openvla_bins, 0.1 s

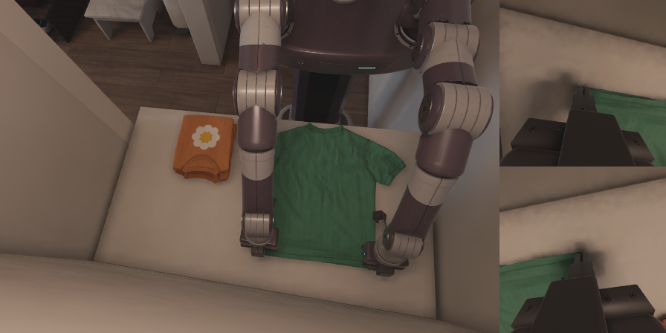R 32 230 870, 6 50 86, -99 -10 13, 3. L 332 264 827, 7 50 86, -99 -10 14, 3. Base. Camera 916, -9 -34 -94

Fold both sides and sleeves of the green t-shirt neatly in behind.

128 127 127 128 128 128 11 127 128 126 128 128 128 11 128 128 128
